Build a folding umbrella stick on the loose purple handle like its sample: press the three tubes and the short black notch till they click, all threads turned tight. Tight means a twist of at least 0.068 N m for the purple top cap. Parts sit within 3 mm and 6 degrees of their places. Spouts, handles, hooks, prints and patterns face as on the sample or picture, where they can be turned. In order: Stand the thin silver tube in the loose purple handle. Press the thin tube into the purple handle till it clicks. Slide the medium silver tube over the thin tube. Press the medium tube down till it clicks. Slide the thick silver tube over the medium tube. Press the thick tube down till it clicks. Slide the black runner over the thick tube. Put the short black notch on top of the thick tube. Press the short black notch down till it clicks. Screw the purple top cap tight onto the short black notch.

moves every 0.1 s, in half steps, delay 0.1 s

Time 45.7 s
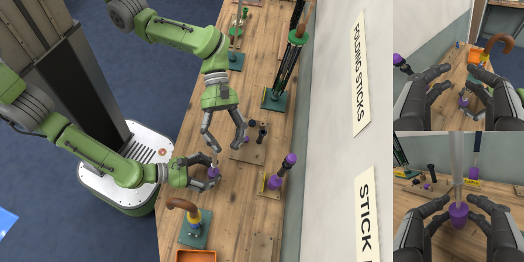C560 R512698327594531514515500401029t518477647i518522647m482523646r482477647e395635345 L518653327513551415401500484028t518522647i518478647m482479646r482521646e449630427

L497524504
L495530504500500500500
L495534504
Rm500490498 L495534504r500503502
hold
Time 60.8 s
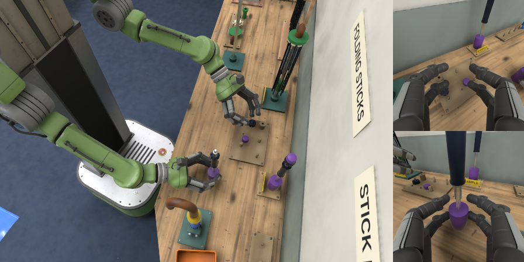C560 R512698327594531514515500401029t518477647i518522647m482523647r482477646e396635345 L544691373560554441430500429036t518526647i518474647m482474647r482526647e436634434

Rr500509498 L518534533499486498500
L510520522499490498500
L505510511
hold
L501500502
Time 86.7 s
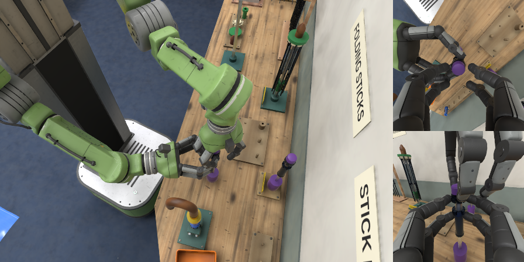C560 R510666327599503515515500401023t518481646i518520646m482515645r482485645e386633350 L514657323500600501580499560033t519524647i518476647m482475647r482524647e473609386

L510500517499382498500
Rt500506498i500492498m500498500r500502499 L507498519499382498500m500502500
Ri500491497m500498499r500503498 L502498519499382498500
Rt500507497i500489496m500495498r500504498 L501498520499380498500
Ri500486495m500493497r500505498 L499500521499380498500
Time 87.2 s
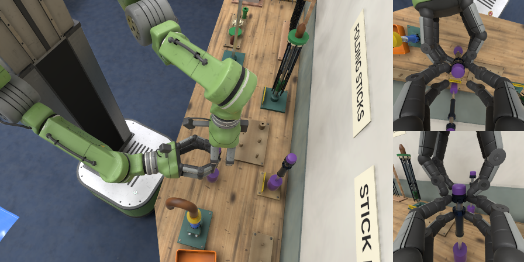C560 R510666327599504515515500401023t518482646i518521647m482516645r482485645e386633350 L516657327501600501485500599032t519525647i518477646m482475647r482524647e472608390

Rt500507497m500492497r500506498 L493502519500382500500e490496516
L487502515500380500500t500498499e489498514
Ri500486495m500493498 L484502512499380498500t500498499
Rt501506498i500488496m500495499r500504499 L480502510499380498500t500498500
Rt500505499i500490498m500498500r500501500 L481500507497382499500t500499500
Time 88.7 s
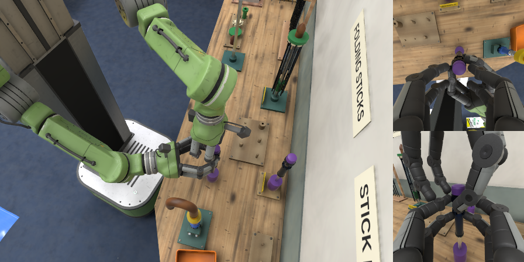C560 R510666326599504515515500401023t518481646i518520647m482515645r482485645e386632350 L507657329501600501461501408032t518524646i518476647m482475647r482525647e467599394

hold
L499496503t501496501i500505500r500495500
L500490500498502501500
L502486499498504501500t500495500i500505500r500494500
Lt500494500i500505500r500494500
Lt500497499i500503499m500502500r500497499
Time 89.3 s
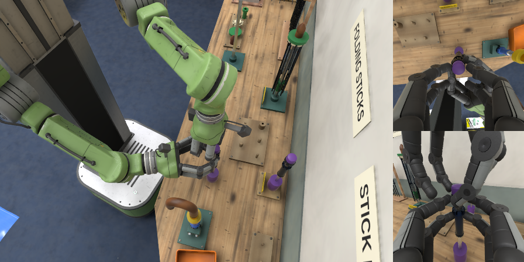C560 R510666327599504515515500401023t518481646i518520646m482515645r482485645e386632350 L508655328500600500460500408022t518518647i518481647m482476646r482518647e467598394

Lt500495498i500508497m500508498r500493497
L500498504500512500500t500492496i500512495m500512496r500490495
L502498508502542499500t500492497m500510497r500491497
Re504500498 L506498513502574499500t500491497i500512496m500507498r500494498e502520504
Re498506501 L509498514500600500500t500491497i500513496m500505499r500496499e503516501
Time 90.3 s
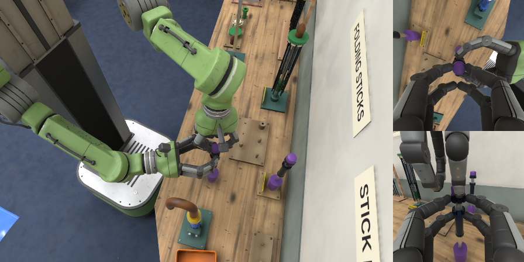C560 R510666327599504515515500401023t518481646i518520646m482515645r482485645e386632350 L512656331500600501401500510018t519517646i518483646m482490642r482505642e469603394

L515498495500620500500
L514498491500622500500
L511498486500622500500
L508498485500620500500
L503498483500620500500
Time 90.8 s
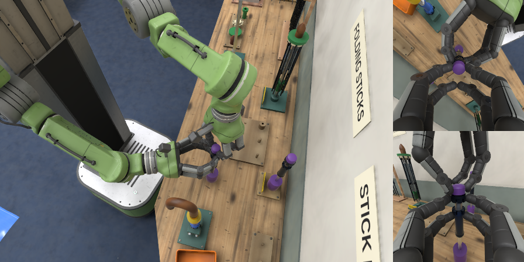C560 R510666326599504515515500401023t518481646i518520646m482515645r482485645e386632350 L516656328500600501464499593018t519517646i518483646m482490642r482505642e472605390

L498498483500620500500
Ri500486495 L495498485500620500500
L491498486500622500500
L488498488500622500500
L486498489500620500500
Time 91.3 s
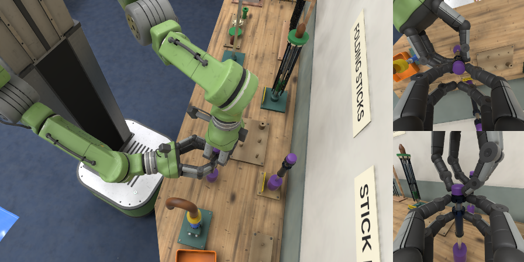C560 R510666326599504515515500401023t518481646i518520646m482515645r482485645e386632350 L515656323501600500575499566018t519517646i518483646m482490642r482505642e473607387

L483496493500620500500
L480496496500620500500
L480498501500622500500
L480498505503620501500
L482498509503620501500
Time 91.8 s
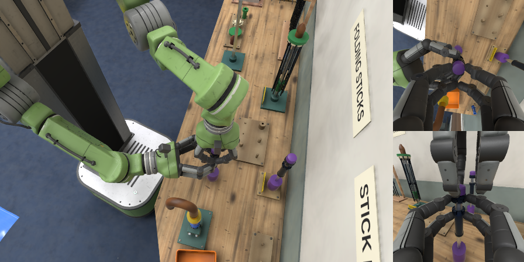C560 R510666326599504515515500401023t518481646i518520647m482515645r482485645e386632350 L510656322501600501593500463018t519517646i518483647m482490642r482505642e471611386

L484498512500622500500
L485498516500622500500
L489498519500620500500
L493498519501620502500
L498498519501610502500
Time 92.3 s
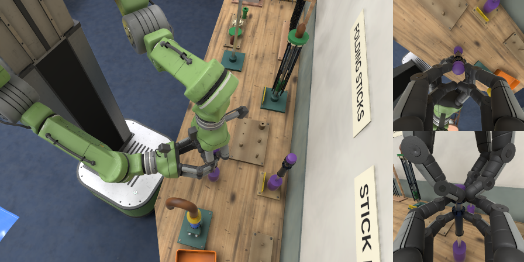C560 R510666326599504515515500401022t518481646i518520646m482515645r482485645e386632350 L507656326501600500520500402018t519516646i518483647m482490642r482505642e469616389

L501498515502582499500
L501498511500552500500
L500498504500524500500
hold
hold
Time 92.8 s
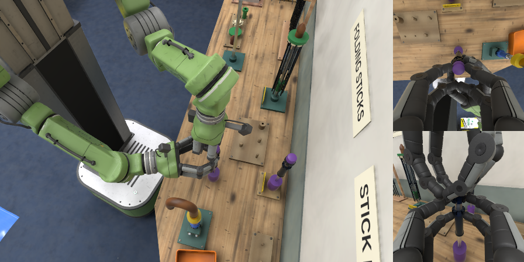C560 R510666326599504515515500401022t518481646i518520646m482515645r482485645e386632350 L508656328500600501466501406018t519516646i518483647m482490642r482505642e469617390

L499498503500500500500t500492497i501511496
L499498503500502500500t500497499i500505499
Lt500501500i500499500m500499500r500501500
L498498501500494500500t500501500i500499500
L496498497500464500500t500501500i500498500m500498500r500502500
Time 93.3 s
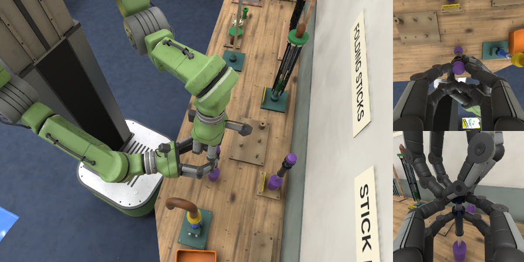C560 R510666327599504515515500401022t518481646i518520646m482515645r482485645e386632350 L507656328500600501470501405022t519518647i518481647m482490642r482506642e469617390

Rr500505499 L497498493499432498500t500502499i500498499m500497500r500503500
L498498487499404498500t500504500i500496500m500495501r500506501
L501498484499388498500t500505500i500495500m500492502r500512503
L506498484497382499500i500497500m500491503r500513503
L509498487497382499500m500493503r500510503
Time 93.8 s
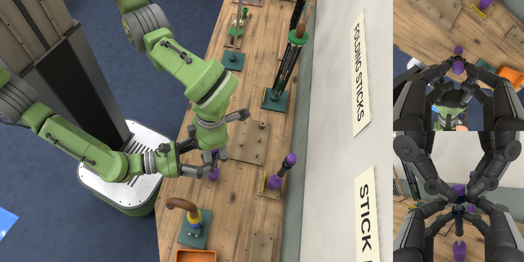C560 R510666326599504515515500401022t518481646i518520646m482515645r482485645e386632350 L508656324501600501559500419032t519524647i518476647m482480645r482519645e469613388

L514498491500380500500m500495502r500506502
L514498493500380500500m500497501
L516500497499382498500r500502500e506486495
L516500501499382498500e510492497
L515498504497380499500r500501500
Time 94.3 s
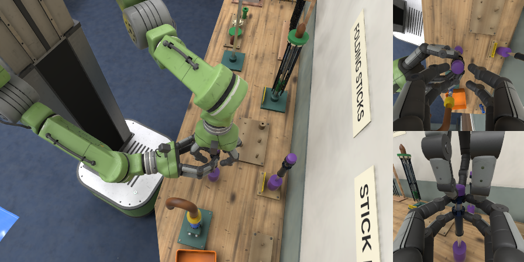C560 R510666326599504515515500401022t518481646i518520646m482515645r482485645e386632350 L512656322501600501599499515032t519524647i518476647m482476646r482523646e472608386

L517496507497380499500
L515498513499382498500
L511498514500380500500
L508500516500382500500
L507498519499382498500
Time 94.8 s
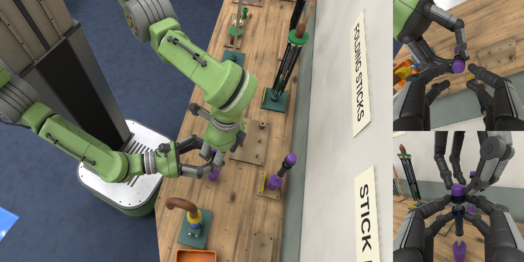C560 R510666327599504515515500401022t518481646i518520646m482515645r482485645e386632350 L516656325500600501533499594032t519524647i518476647m482476646r482524646e473604388

L501498520499380498500
L498498519497380499500
L493498519497380499500e494496514
L491500518500380500500
L487500515500382500500
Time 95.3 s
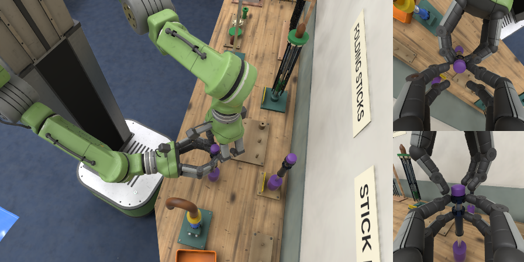C560 R510666327599504515515500401022t518481646i518520646m482515645r482485645e386632350 L515656329501600501431500573032t519524647i518476647m482476646r482524646e471601392

L485498514500382500500
L483498510499380498500
L480498505499380498500
L480500501499380498500
L481500498498382501500e492490502
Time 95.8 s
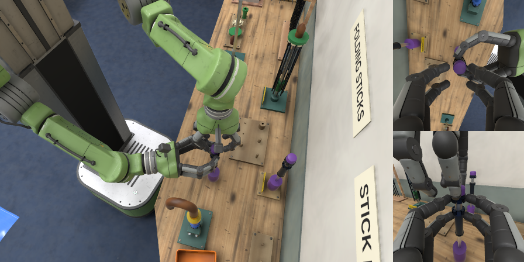C560 R510666327599504515515500401022t518481646i518520646m482515645r482485645e386632350 L511656331501600501402501483032t519524647i518476647m482476646r482524646e468596395

L484498494498382501500
L485498492500386500500
L489498492499410498500
L493500495499440498500
L496498497500468500500
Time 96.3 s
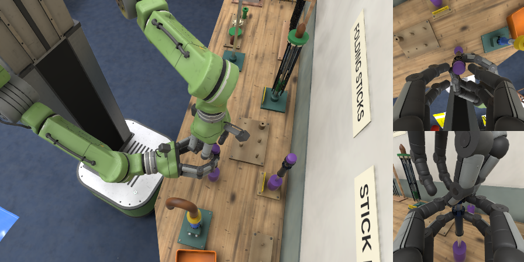C560 R510666326599504515515500401022t518481646i518520646m482515645r482485645e386632350 L508656329501600501450501413032t519524647i518476647m482476646r482524646e467593394

hold
hold
hold
hold
L497500504500502500500t500497500i500503500m500502500r500498500
Lt500495500i500505500m500505500r500496500
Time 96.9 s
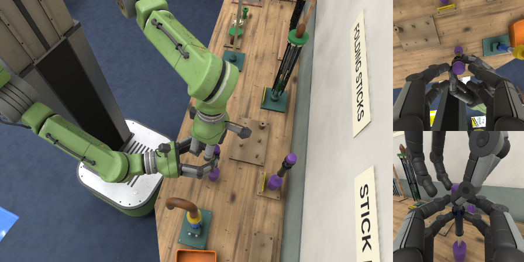C560 R510666327599504515515500401022t518481646i518520646m482515645r482485645e386632350 L508656329500600501454501411031t519523647i518477647m482477646r482523646e467592394

L497498504500502500500t500495500r500496500
Rt500508497r500506498 Lt500495500i500505500m500505500r500496500
Lt500495500i500505500m500505500r500496500
L499500503499506498500t500501500i500501500r500496500
L501500506500532500500t500497499i500504498m500502499r500498499
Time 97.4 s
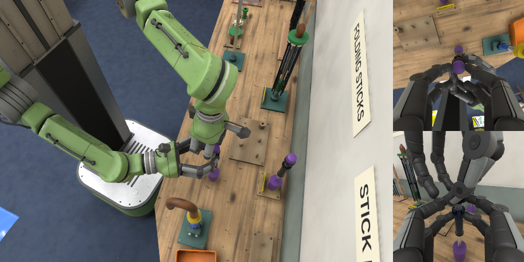C560 R510666327599504515515500401023t518481646i518520646m482515645r482485645e386632350 L508656329501600501452501412021t519518647i518481647m482484646r482517646e467593394

L504500509500564500500t500493497i500509496m500506497r500494497
L510498511500592500500t500490496i500513495m500510495r500490496
Re502498499 L512498512500608500500t500490496i500514495m500509496e506522504
L516498510501616502500m500506498r500494498e509522500
Re500502500 L516498506501618502500e511520495
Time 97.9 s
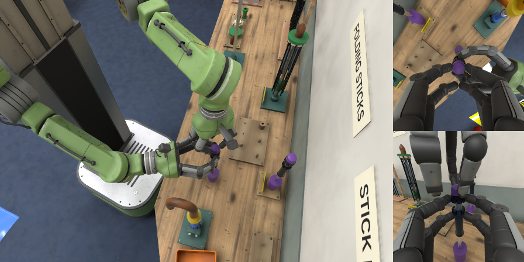C560 R510666327599504515515500401023t518481646i518519646m482515645r482485645e386632350 L510656331501600501403501476019t519517646i518483646m482493642r482508643e468597395

L516498501500618500500
L517498498500618500500
L515498495500618500500
L514498491500618500500
L510498489500618500500
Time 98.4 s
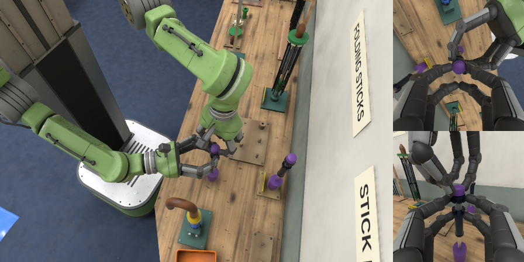C560 R510666327599504515515500401023t518481646i518519646m482515645r482485645e386632350 L515656330501600500433500574019t519517646i518483646m482494642r482508642e471601393

L506498486500618500500
L503498483502618499500
L500498482502618499500
L497498484501618502500
L493498486501618502500
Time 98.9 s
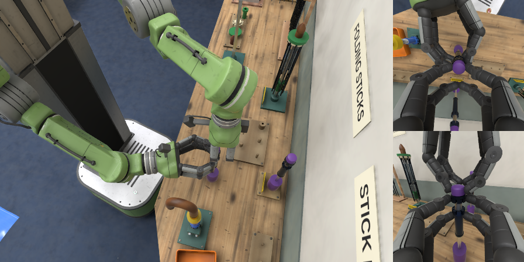C560 R510666326599504515515500401023t518481646i518519646m482515645r482485645e386632350 L515656325500600501544499590019t519517646i518483646m482494642r482508642e473603388

L489498487500618500500
L486498489500618500500
L483498493500616500500
L480498496500618500500
L480498501500618500500
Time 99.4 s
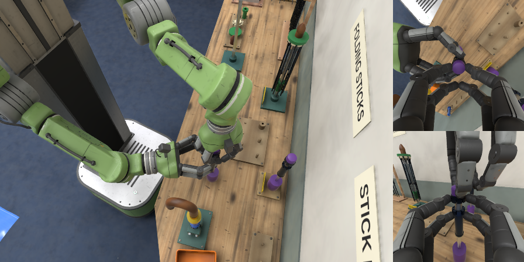C560 R510666326599504515515500401023t518481646i518519646m482515645r482485645e386632350 L512656322501600500600499505019t519517646i518483646m482494642r482508642e471607387

L482498504501618502500
L483498506501618502500
L483498510500618500500
L485498514502618499500
L488498517502620499500
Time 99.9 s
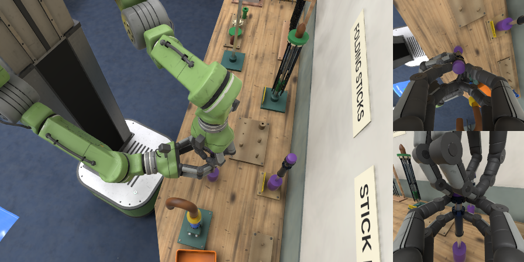C560 R510666326599504515515500401023t518481646i518519646m482515645r482485645e386632350 L508656324501600501551500414019t519517646i518483646m482494642r482508642e469611388

L493498519500618500500
L496498520500614500500
L499498516501590502500
L501498511501560502500
L501498506500530500500
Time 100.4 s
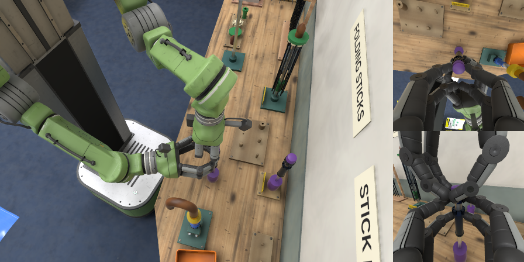C560 R510666326599504515515500401023t518481646i518519646m482515645r482485645e386632350 L507656328500600501477501403019t519517646i518483646m482494642r482508642e468615391

hold
Ri500487495m500495498r500507497
hold
Rt500511496i500483494m500491497r500510496 Lt500493498i500510497m500501500r500499500
Rt500519492i500472487m500479490r500521490 L498498501500502500500t500498499i500503499
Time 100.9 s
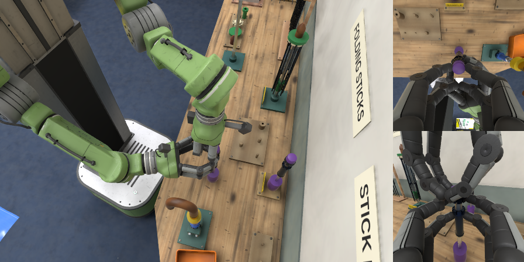C560 R510666326599504515515500401022t518481646i518519646m482515645r482486645e386632350 L507656328500600501473501404019t519517646i518482646m482494642r482508643e468615391

Rt500526488i500464481m500471484r500529484 Lt500501500i500499500m500499500r500501500
Ri500464480 Lt500501500i500499500r500501500
L498498501500496500500t500502500i500499500m500498500r500502500
Rt500524488i500465481m500474486r500526485 L499498498500468500500t500502500i500498500m500497500r500503500
Rt500523489i500466482m500475487r500525486 L499498494499436498500t500505500i500495500m500492501r500508501
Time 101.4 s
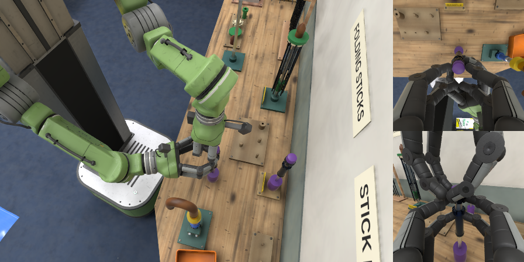C560 R510666326599504515515500401021t518482646i518519646m482514644r482487644e386632350 L507656327500600501481501402024t519520646i518480647m482492642r482510643e469615390

L499500489499410498500t500504500i500496500m500488503r500510502
L500500487499398498500m500489503r500510503
L505498487499392498500m500492502r500507502
L507498488497390499500m500495502r500505502
L511498490498388501500r500503501
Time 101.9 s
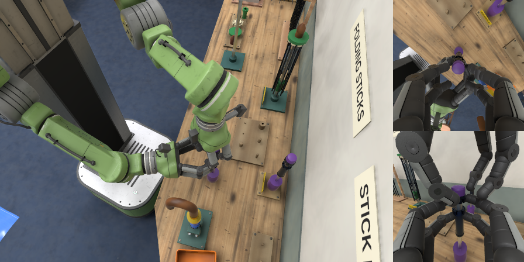C560 R510666326599504515515500401021t518482646i518519646m482514644r482487644e386632350 L508656323501600500574500432032t519524646i518476647m482478646r482522646e469610388

L513498494498390501500m500498501
L516498497499390498500
L515498499499390498500
L514498502499390498500e509488496
L514498506500390500500
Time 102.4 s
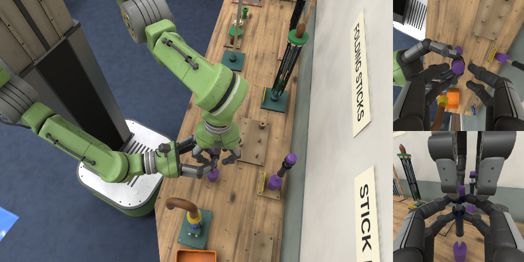C560 R510666326599504515515500401021t518482646i518519646m482514644r482487644e386633350 L513656322501600501597499526032t519524646i518476647m482476647r482523646e471605387

L515500508500390500500
L514500511499388498500
L510498515499390498500
L506498517497390499500
L504498518497390499500
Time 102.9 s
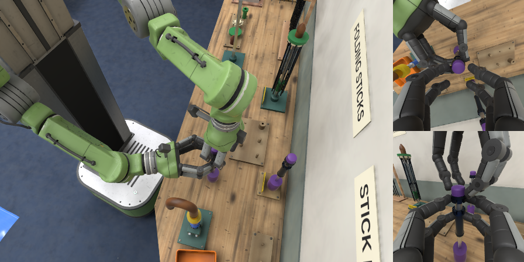C560 R510666326599504515515500401021t518482646i518519646m482514644r482487644e386633350 L516656325501600501538499592032t519524646i518476647m482476647r482523646e472601388

L502498519500390500500
L498498519500390500500e497492512
L495498518499394498500e494498514
L494500514499416498500
L495498509500444500500
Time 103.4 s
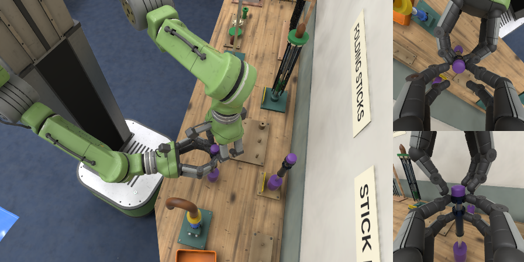C560 R510666327599504515515500401021t518482646i518519646m482514644r482487644e386632350 L515656329501600501445500583032t519524646i518476647m482476647r482523646e471599392

Rr500524487 L495500504500472500500
hold
hold
L499498503
Lt500498500i500503500m500503500r500497500
L499498503500502500500t500495500i500505500m500506500r500495500
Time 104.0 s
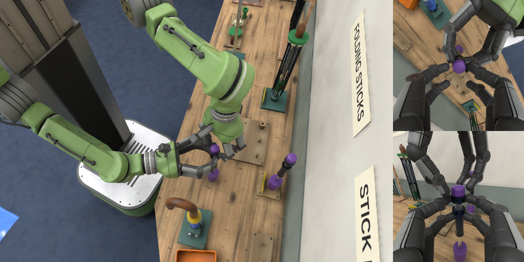C560 R510666326599504515515500401021t518482646i518519646m482514644r482487644e386632350 L515656329501600501439500579029t519523646i518477647m482478647r482522647e471598392

L496498502i500505500
L496498502500502500500t500495500i500505500m500506500r500495500
Lt500495500i500505500m500505500r500495500
Lt500494498i500509497m500509497r500492497
Lt500482491i500528486m500526486r500474487
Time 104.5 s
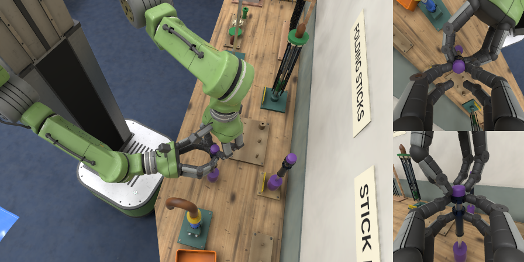C560 R510666326599504515515500401021t518482646i518519646m482514644r482487644e386632350 L515656329501600501440500580020t519518647i518482647m482486646r482515646e470598392

Lt500471484i500541474m500537475r500463476
L500498500500506500500t500474486i500537478m500526483r500474484
L501496497498530501500t500475487i500537479m500524486r500476486
L504496494498560501500t500476488i500535481m500523487r500478487
L504496489500588500500
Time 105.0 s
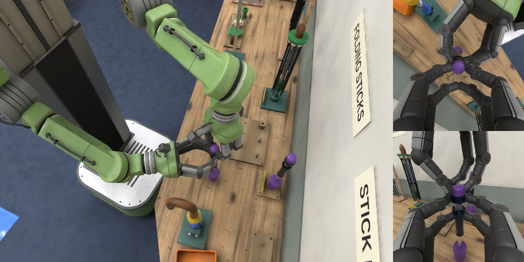C560 R510666327599504515515500401021t518482646i518519646m482514644r482487644e386632350 L516656328501600500466500594016t519516646i518484646m482495642r482505642e471599392

L502496486500604500500t500477489i500534482m500522487r500478488
L498496483501612502500i500533483m500521488r500479489
L497496484501612502500t500478490i500532484m500520489r500480489
L493496486500612500500t500479490i500531484m500519489r500481489
L489496487500612500500t500480491i500530485m500519490r500482490
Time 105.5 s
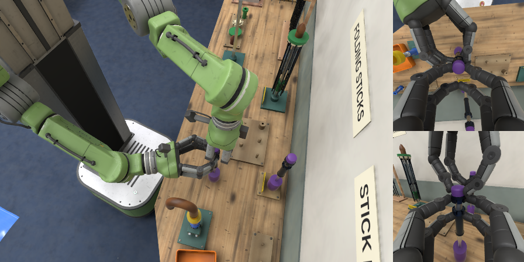C560 R510666326599504515515500401021t519482646i518519646m482514644r482487644e386632350 L515656324501600501562499579017t519516646i518484646m482495642r482505642e472601388

Re503500501 L485496492500614500500i500529486m500517490r500483491e497520490
L484496494500614500500t500481491i500528486m500517491r500484491
L483498497500612500500t500481492i500528487m500516491r500484492
L484496499501606502500t500482492i500527487r500485492
L486498502503586501500m500515492
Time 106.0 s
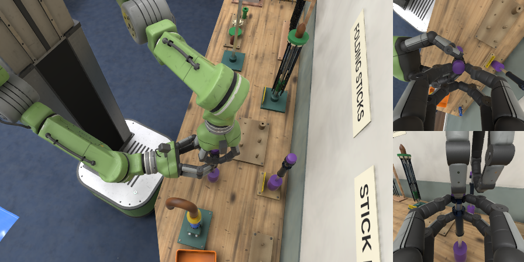C560 R510666326599504515515500401021t519482646i518519646m482514644r482487644e386632350 L511656322500600500600500499017t519516646i518484646m482495642r482506643e471606387

L490498503502558499500i500526488r500486492
Rt500524488i500466482r500524488 L493498503500530500500
hold
hold
Rt500526487r500525487
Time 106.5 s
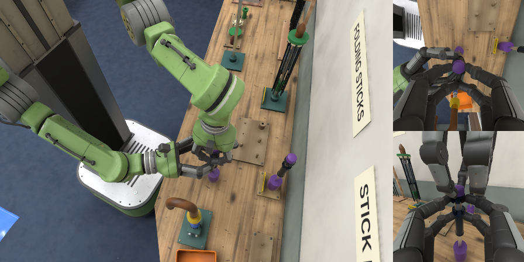C560 R510666326599504515515500401021t519481646i518518645m482514644r482487644e386632350 L510656322501600500596500472017t520516646i518483646m482495642r482506642e470607387

Rt500520491i500474489m500480491r500519491 Lt499487495i500520492m500511495r500489495
R499498503500500500500t500507497i500491497m500493497r500507497 L499496503500502500500t500495499i500507498m500504499r500496499
Rt500499500i500500501m500501500r500499500 Lt500501500i500499500m500499500r500501500
Rt500499500i500501500m500501500r500499500 L499498503500502500500i500499500
Rt500499500i500501500m500501500r500499500 Lt500502499i500499499m500499499r500501499
Rt500499500i500502500m500502500r500499500 Li500498500m500498500r500502500
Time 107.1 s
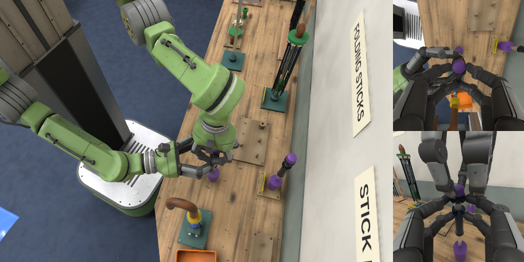C560 R510666327599504514514500401026t519478647i518520645m482516645r482484645e385632350 L510656322500600500596500471022t520519646i518481647m482493643r482508643e470607387

Rt500495499i500506500m500507500r500493500 L498498501t499506500i500495500m500492501r500508501
Rt500490500i500514501m500514501r500484501 L498490501t499511500i500491500m500483502r500516502
R498500501t500491500i500514501m500514502 L498480501500498500500i500493500m500483503r500516503
R491500500i500508501r500490501 L499468498t499503500m500488502r500512502
R484498499i500501500m500505501 L498460492m500493501
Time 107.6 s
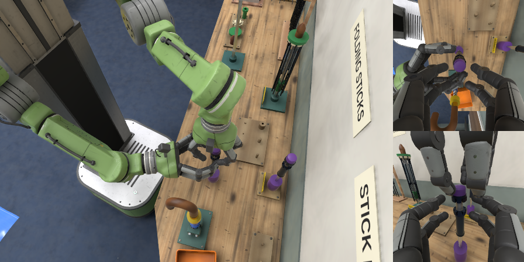C560 R509667326599504515515500401050t519468646i518534646m482531647r482469646e385632350 L510651322500600500596500472040t519529646i518473646m482475646r482525646e471605386

R479498501t500499500i500499500 L498454481i500499500m500497501r500503501
R478500504r500499500 L499456474m500498501
R477508507 L500462478
R477514513 L500476487
R476522523 L497488495
